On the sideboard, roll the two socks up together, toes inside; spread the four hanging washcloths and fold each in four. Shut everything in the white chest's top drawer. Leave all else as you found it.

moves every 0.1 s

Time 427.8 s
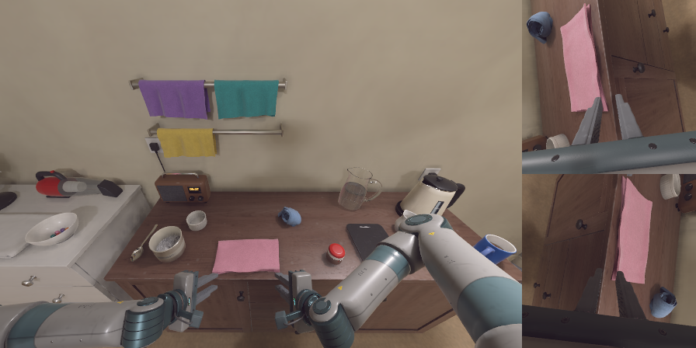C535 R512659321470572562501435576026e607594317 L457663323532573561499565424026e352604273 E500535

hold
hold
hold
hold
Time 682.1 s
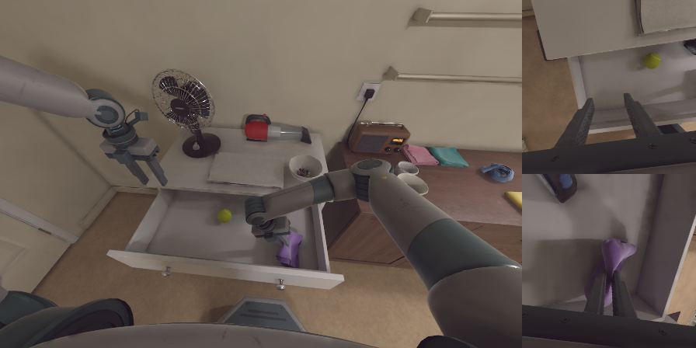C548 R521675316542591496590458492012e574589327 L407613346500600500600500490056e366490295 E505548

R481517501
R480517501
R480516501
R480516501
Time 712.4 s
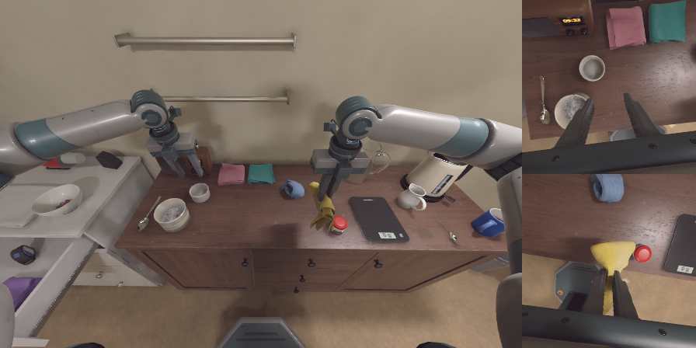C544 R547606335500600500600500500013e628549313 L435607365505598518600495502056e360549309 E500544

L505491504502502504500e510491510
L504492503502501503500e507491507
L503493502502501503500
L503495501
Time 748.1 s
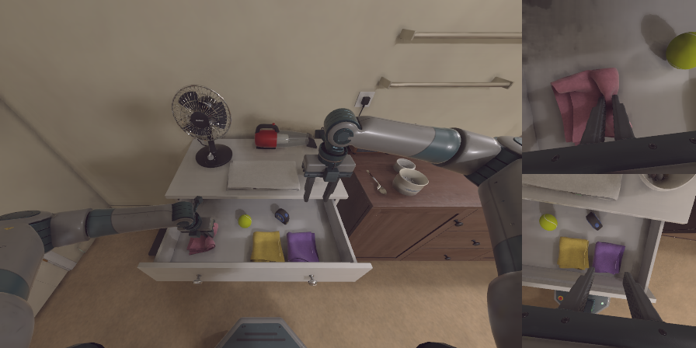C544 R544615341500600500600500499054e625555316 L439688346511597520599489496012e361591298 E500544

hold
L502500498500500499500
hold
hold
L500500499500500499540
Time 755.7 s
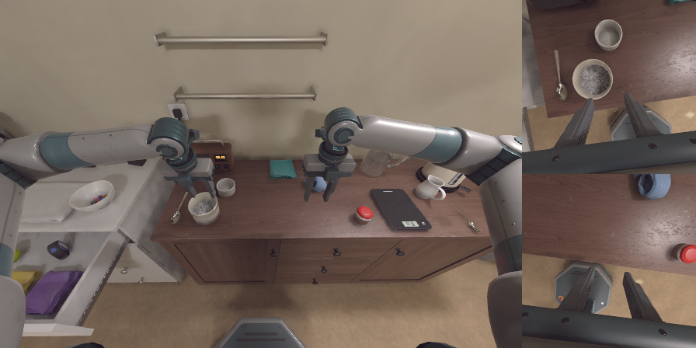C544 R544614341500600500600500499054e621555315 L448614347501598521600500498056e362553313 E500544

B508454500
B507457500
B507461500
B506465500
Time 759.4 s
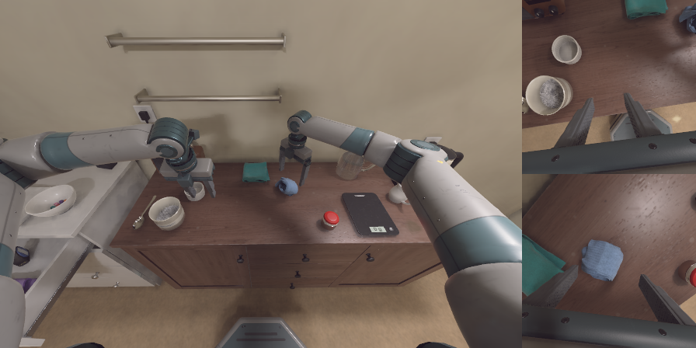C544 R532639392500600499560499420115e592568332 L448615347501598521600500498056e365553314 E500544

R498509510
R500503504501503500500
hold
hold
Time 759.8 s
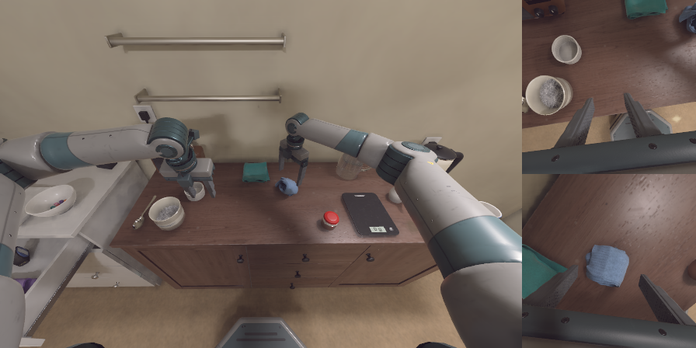C544 R532642395500600499556499417115e590569333 L448614347501598521600499498056e365553314 E500544

hold
R500504499
R500511499
R500519499501500500500
R500524499
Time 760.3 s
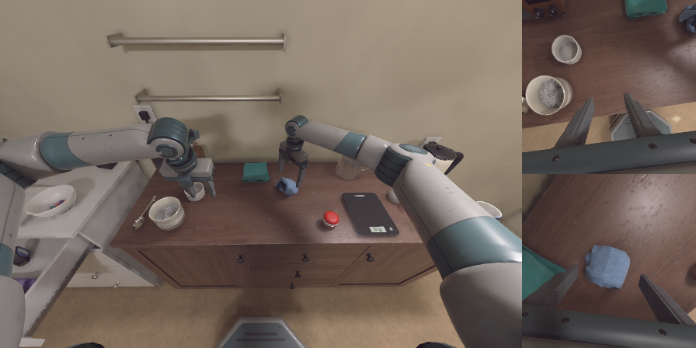C544 R532646395500600500556500417115e589571333 L448615347501598521600499498056e365553314 E500544

R500527499
R500528499
R500528499e492513499
R500527500
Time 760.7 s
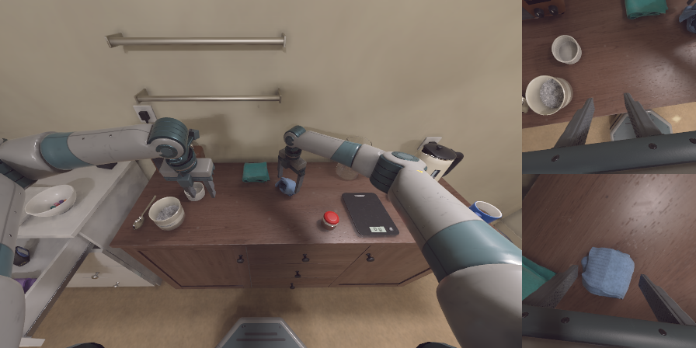C544 R532656395500600500556500417115e588576332 L448615347501598521600499498056e365553314 E500544

R501522500
R501517499
hold
R500503499
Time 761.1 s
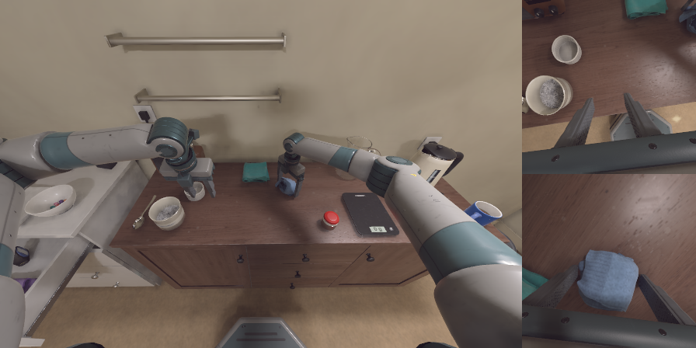C544 R532663395500600500556500417115e586579331 L448614347501598521600499498056e365553314 E500544

hold
hold
hold
R500499499500500500497
R500498499500500500496
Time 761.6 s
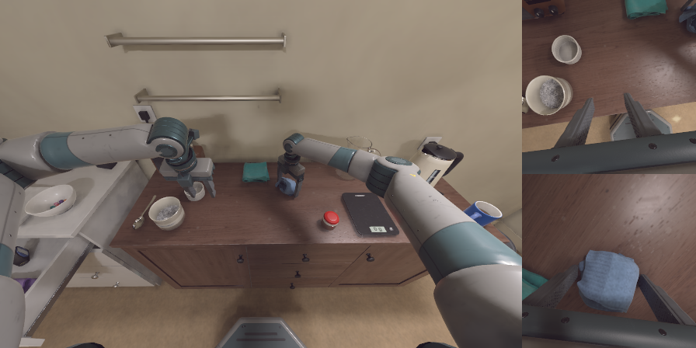C544 R532663396500600500556500417112e586580331 L448614347501598521600499498056e365553314 E500544

hold
R501498499501500500497
hold
R501499498500500500497
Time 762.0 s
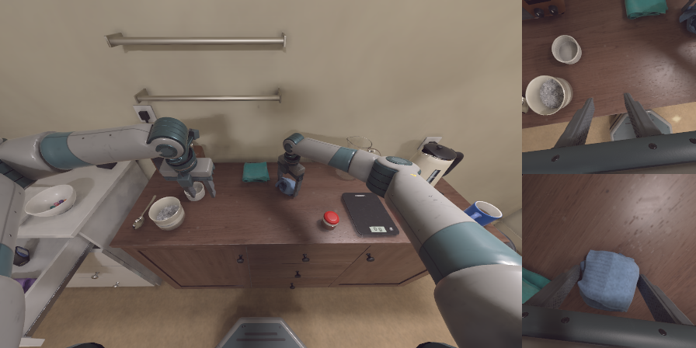C544 R532663396500600501556501417108e586580331 L448614347501598521600499498056e365553314 E500544

hold
R500499499500500500497
hold
R500499499500500501497
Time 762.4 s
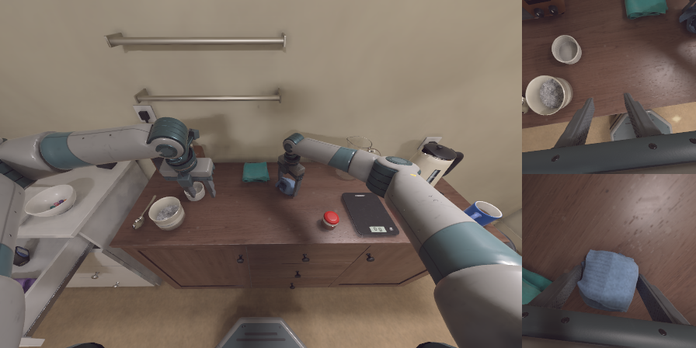C544 R532663396500600501556500417102e586580331 L448614347501598521600499498056e365553314 E500544

hold
R501499499500500500497
hold
R501499499500500500497
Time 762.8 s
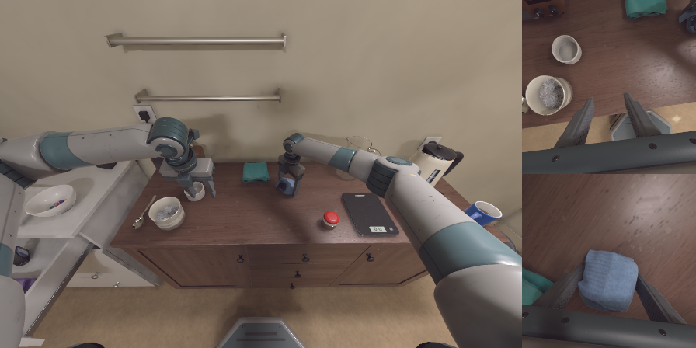C544 R532663396500600500556500417096e586580331 L448614347501598521600499498056e365553314 E500544

hold
R501499499500500500497
hold
R500499499500500500497
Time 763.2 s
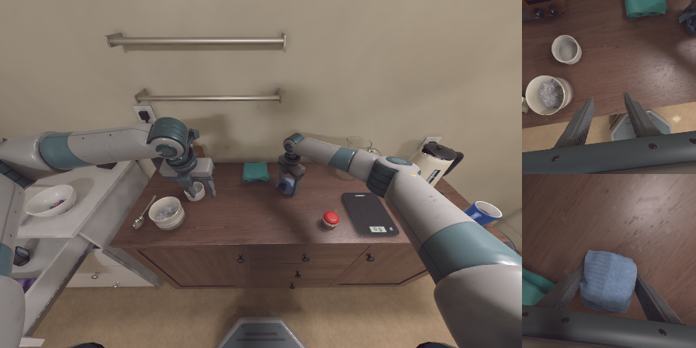C544 R532663396500600500556500417090e586580331 L448614347501598521600499498056e365553314 E500544

hold
R500499498501500500497
hold
R501499498500500500497
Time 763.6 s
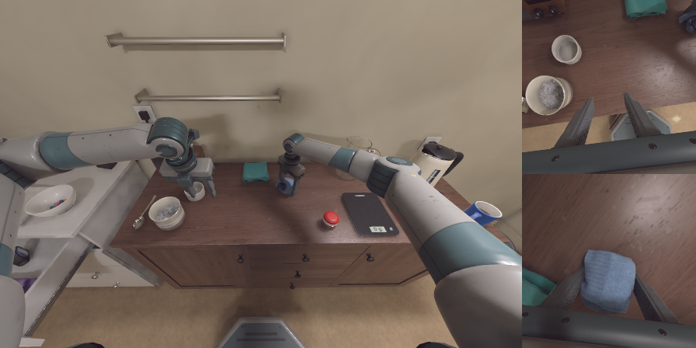C544 R532663395500600501556501417084e587580331 L448614347501598521600499498056e365553314 E500544

R501499499
R500499499500500500497
R500499499
R500499499500500500497
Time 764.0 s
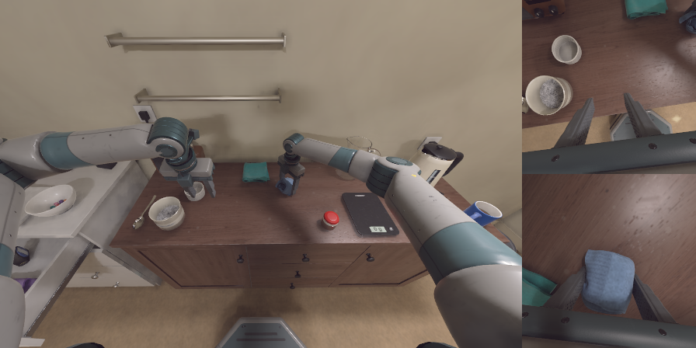C544 R532663395500600501556500417078e586580331 L448614347501598521600499498056e365553314 E500544

hold
R500499499500500500497
hold
R501499499500500500497
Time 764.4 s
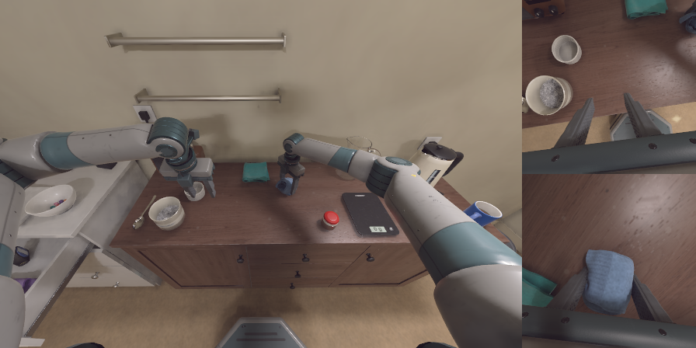C544 R531663396500600500556500417072e586580331 L448614347501598521600499498056e365553314 E500544

hold
R501499499500500500497
hold
R500499499500500500497
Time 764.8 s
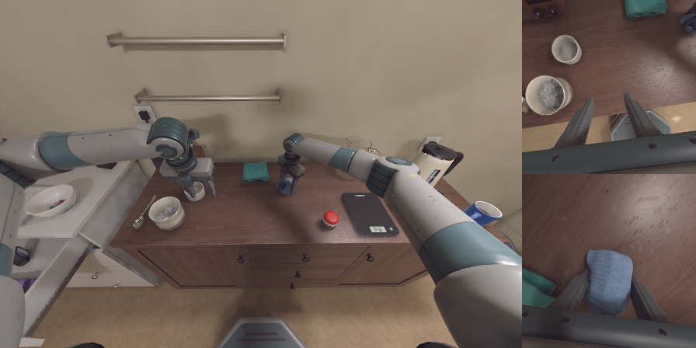C544 R532663396500600500556500417067e586580331 L448614347501598521600499498056e365553314 E500544

hold
R500499499500500500497
hold
R501499499501500500497
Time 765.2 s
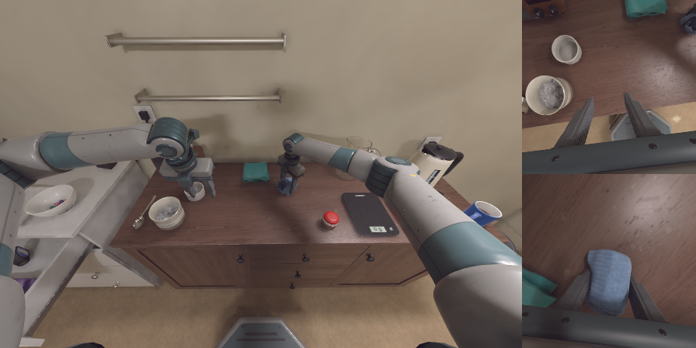C544 R531663396500600500556500417061e586580331 L448614347501598521600499498056e365553314 E500544

hold
R501499498500500501497
hold
R501499499500500500497
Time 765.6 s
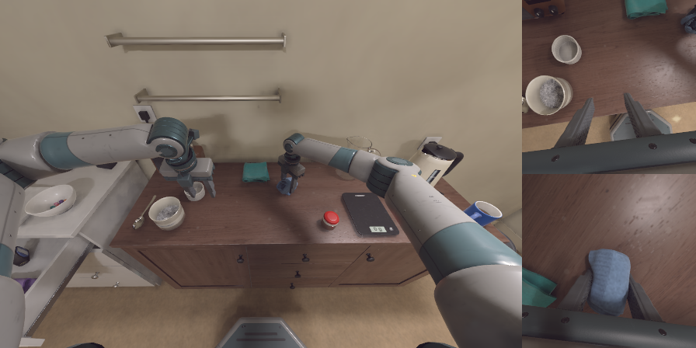C544 R532663396500600501556501417055e587580331 L448614347501598521600499498056e365553314 E500544

R500499499
R500499499500500500497
hold
R501499499500500500497
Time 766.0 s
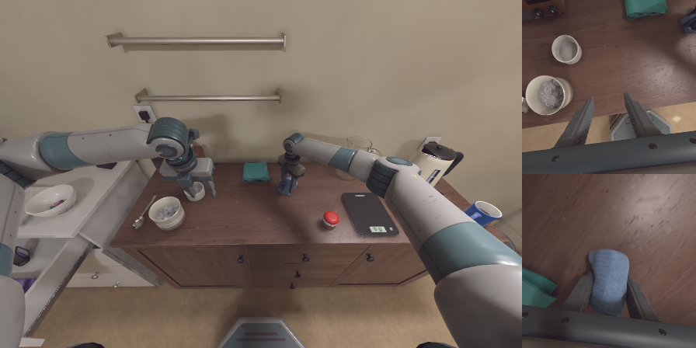C544 R532663396500600501556501417050e586580331 L448614347501598521600499498056e365553314 E500544

hold
R501499499500500500497
hold
R500499498500500500497
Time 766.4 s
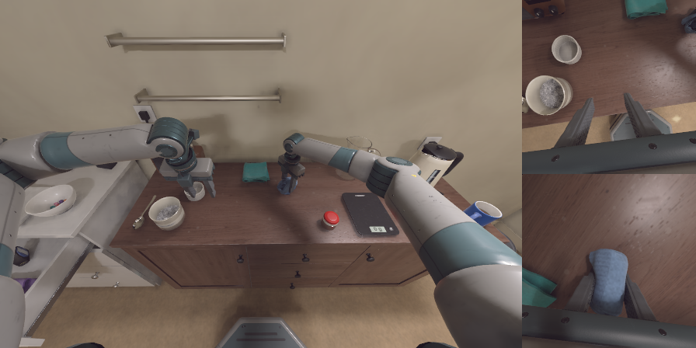C544 R532663396500600501556500417044e586580331 L448614347501598521600499498056e365553314 E500544

hold
R500499499500500500497
hold
R500499499500500500497
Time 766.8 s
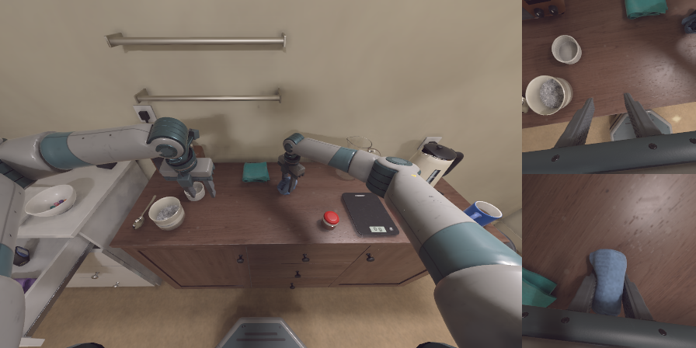C544 R532663396500600500556500417039e586580331 L448614347501598521600499498056e365553314 E500544

hold
R501500499500500500497
R501498499
R501493499500500500497
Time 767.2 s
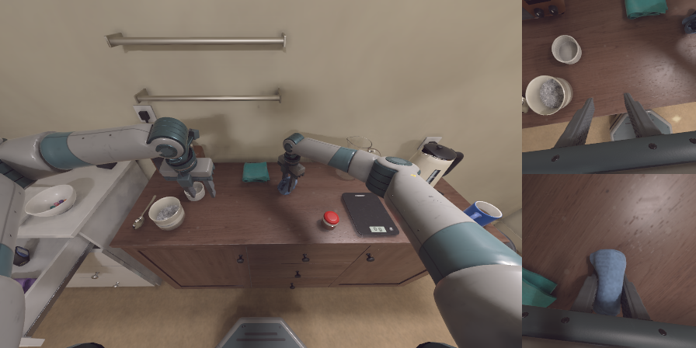C544 R532663396500600500556500417034e586580331 L448614347501598521600499498056e365553314 E500544

R500485498
R500475498500500501497
R501468497500499501500
R504465492500496500497e510481502
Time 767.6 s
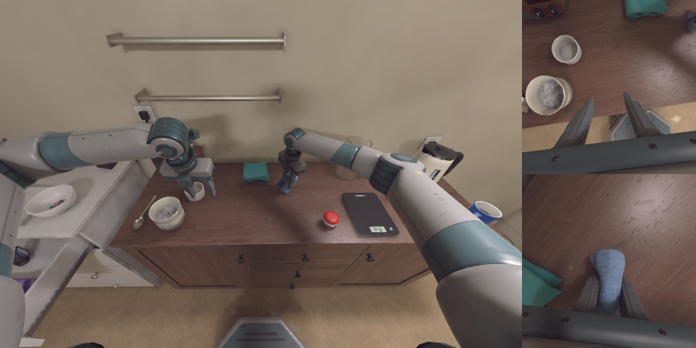C544 R532655395500600500556501417029e588576332 L448614347501598521600499498056e365553314 E500544

R505467487500492500500
R506468483500489500500
R507469481499489500500
R507469481499489500497
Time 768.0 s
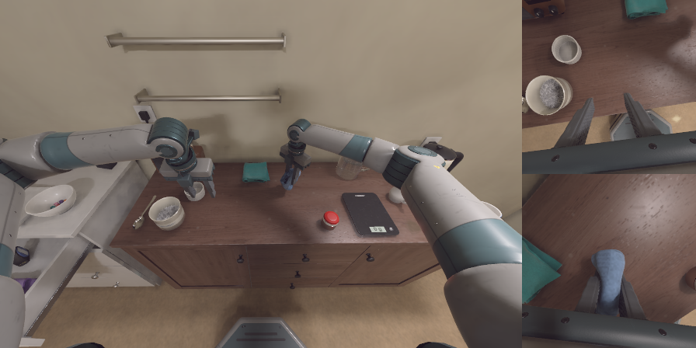C544 R533644390500600501565501424027e595570331 L448614347501598521600499498056e365553314 E500544

R507470480499489500496
R506474478499488500500
R506477478500487500500
R506480476500485500500
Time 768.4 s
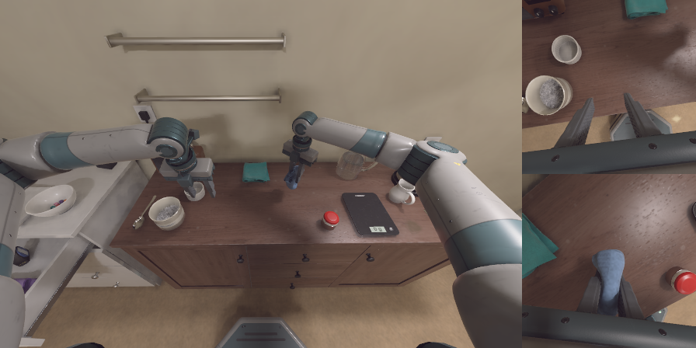C544 R535635383500600501576501435024e602566329 L448614347501598521600499498056e365553314 E500544

R506480475500484500500e515487495
R506480474499484500500
R506480473499484500500
R506480472499483500500
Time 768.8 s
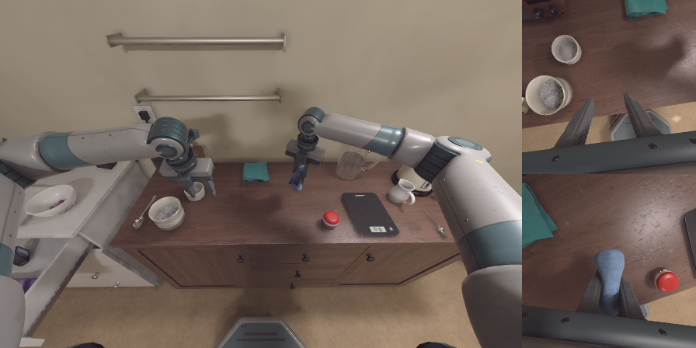C544 R537628374500600501587501451024e608561326 L448614347501598521600499498056e365553314 E500544

R506480472499483500500
R506480473499483500500
R506480472499484500500
R507480472499484500500
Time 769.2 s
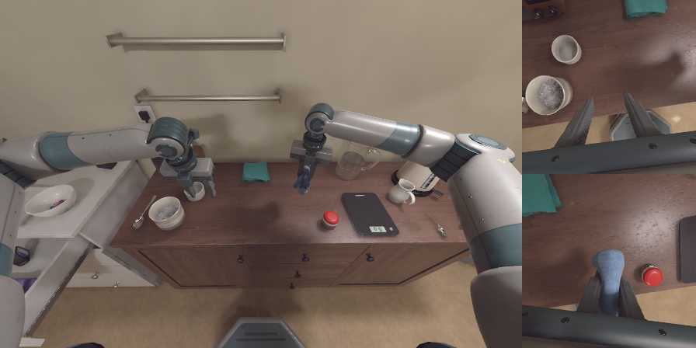C544 R539620364499600500596501471024e614558323 L448614347501598521600499498056e365553314 E500544

R506480472500484500500
R506480472500483500500
R506481473500484500500
R505484478499487500500
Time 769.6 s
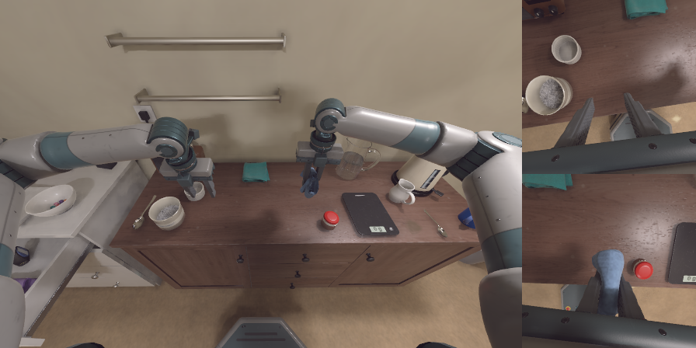C544 R541614355499600501600501491024e619555320 L448614347501598521600499498056e365553314 E500544

R504488483499490500500
R502493490
hold
hold
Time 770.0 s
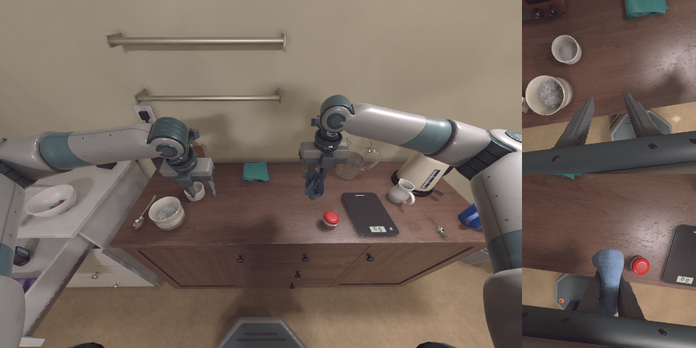C544 R542611351499600500600501500024e621553319 L448614347501598521600499498056e365553314 E500544

hold
hold
L503502507
L507505516
L512509528
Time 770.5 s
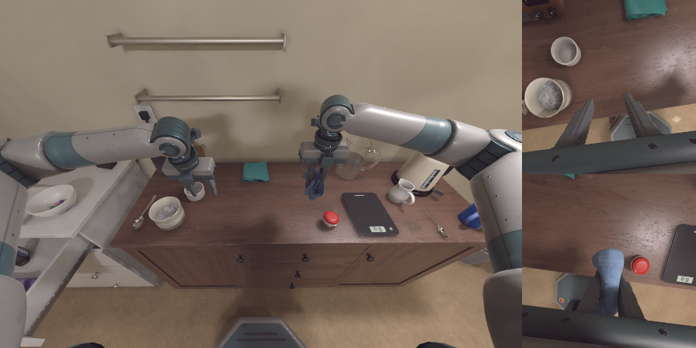C544 R542611351499600500600501500024e621553319 L449615350501598521600499498056e367554315 E500544

L515512536501500500500
R501499499500499500500 L517513540
L517513541
L517513541502499500500
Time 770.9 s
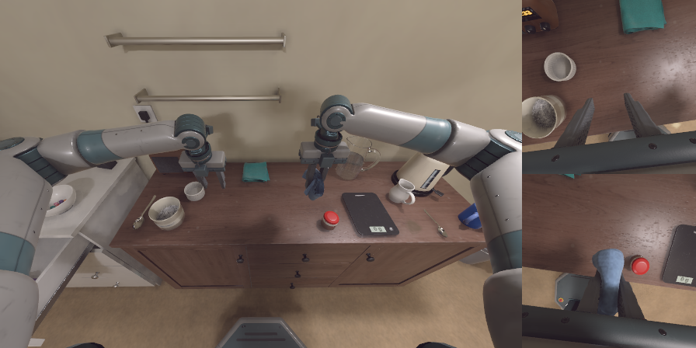C544 R542611351499600500600501500024e621553319 L455620363501598521600500498056e374557321 E500544

L517513541e528506518
L517513541e528506517
L518513542502500500500e530507517
L517513542e530508516
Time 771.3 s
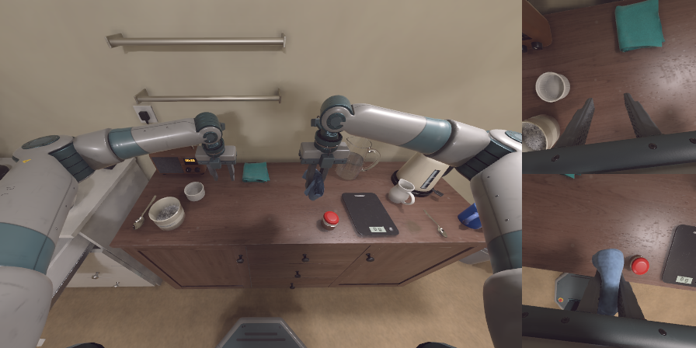C544 R542611351499600500600501500024e621553319 L461626378500598521600500499056e384560327 E500544

L517513542502500500500e532507516
L517513541
L517513541
R499499499 L517514541502500500500
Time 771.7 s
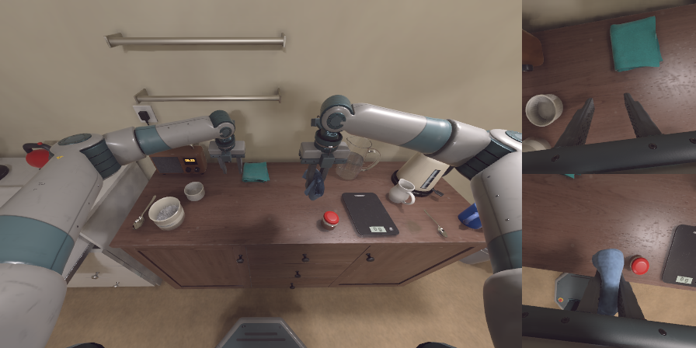C544 R542611350499600500600501500024e621553318 L468631393500598522600500499056e396562332 E500544

L516514541
L516517540
L514520539502499500500
L513525536
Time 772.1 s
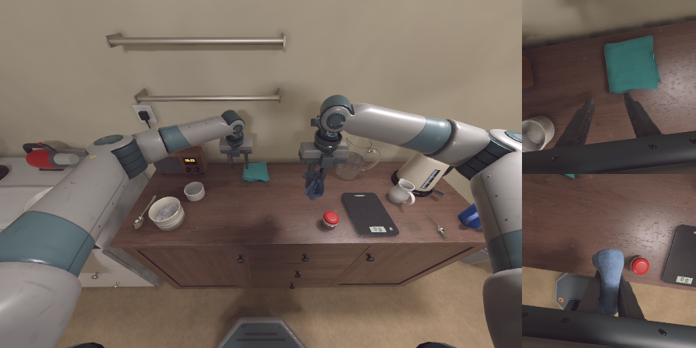C544 R542611350499600500600501500024e621553318 L474637408500597523600500499056e410566336 E500544

L511528534
L510530533
L510530531
L508525526
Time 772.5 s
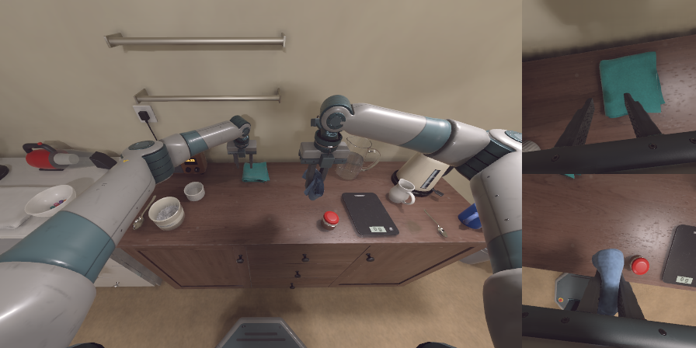C544 R542611350499600500600501500024e621553318 L478648421500597523600500500056e426571338 E500544

L505519518
L502510510
hold
hold
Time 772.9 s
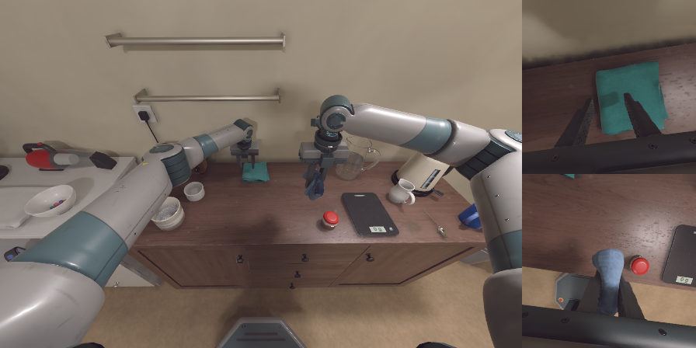C544 R542611350499600500600501500024e620553318 L479654426500597523600500499056e434574338 E500544

hold
hold
hold
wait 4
L499501498
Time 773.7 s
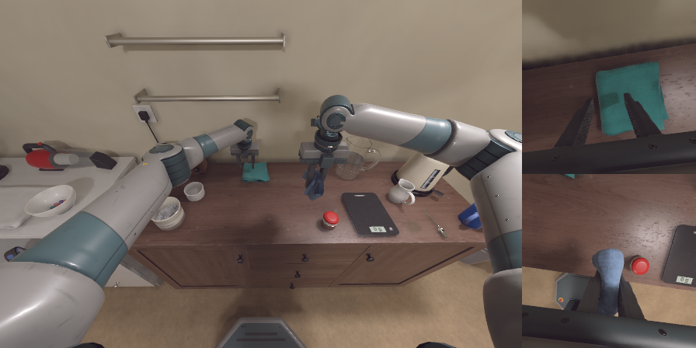C544 R542611350499600500600501500024e620553318 L479654426500597524600500500056e434574338 E500544

L499504498
L499509498
L499511498
L499513497501501500500
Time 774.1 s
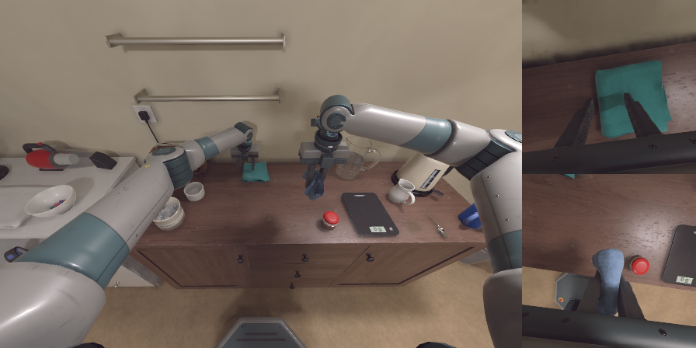C544 R542611350499600500600501500024e620553318 L479657426500597524600500499056e435575338 E500544

L500512497e507505499
L499510497
L499506498
L499503498
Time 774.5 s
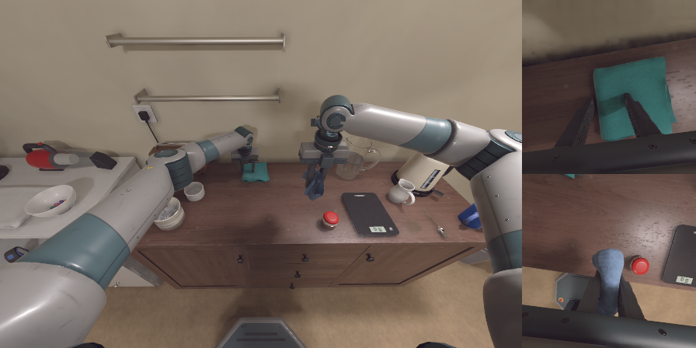C544 R542611350499600500600501500024e620553318 L479661426500597525600500499057e435577337 E500544

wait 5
L499500498
hold
L499501498
hold
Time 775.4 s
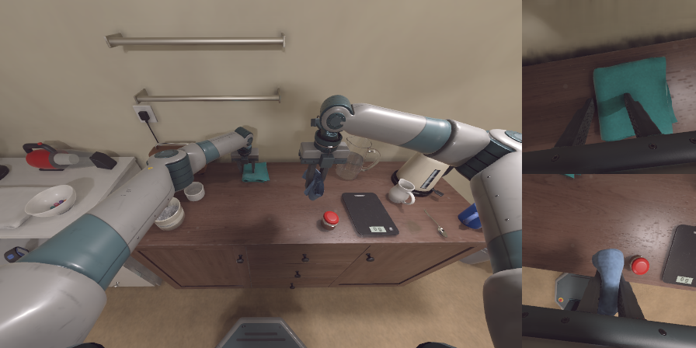C544 R542611350499600500600501500024e620553318 L479662426500597525600500499056e436577337 E500544

hold
hold
L499500498
L499501498
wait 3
L499500498500500500497
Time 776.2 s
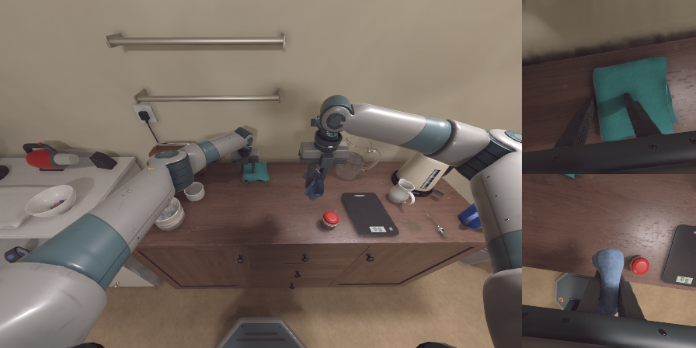C544 R542611350499600500600501500024e620553319 L479662426500597525600500499055e436578337 E500544

hold
L498500498500500500497
hold
L498500498500500500497
